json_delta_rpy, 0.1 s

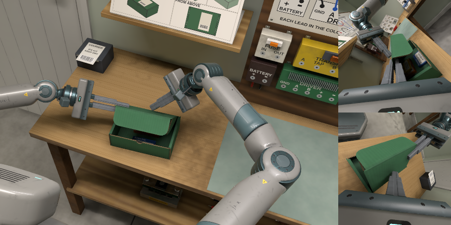R 686 -22 899, -3 61 -79, 46 71 53, 0. L 641 69 900, 32 -91 -27, -72 -4 -70, 7. Base. Camera -79 -297 1869, 61 18 -78, 34 -94 5

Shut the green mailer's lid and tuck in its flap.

{"left": {"position": {"x": -2.0, "y": 0.9, "z": -2.2}, "grip": 0.31}}
